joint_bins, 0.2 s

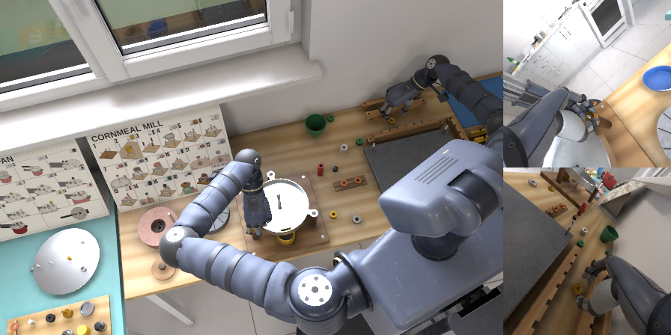R joints 43 50 -45 53 102 -75 -90, 544 -412 47, 0 1 -100, 26 97 0, 36, tips 15 22 124, 24 73 125, 7 72 125, -10 40 66, -22 39 59. L joints 76 40 -98 97 100 -103 -142, 399 218 119, -1 -1 -100, 93 -36 0, 9, tips 27 -38 122, 30 -64 126, 4 -59 124, -10 -43 56, -22 -42 51. Torso joints 749. Base. Camera -47 341 1307, 46 -15 -88, -46 -88 -9

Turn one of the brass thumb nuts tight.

128 128 128 128 128 128 128 95 128 128 128 128 128 128 128 128 128 128 128 128 128 128 128 132 124 121 132 122 125 115 1 128 128 128 127 130 127 128 128 128 128 128 128 128 128 128 128 128 128 128
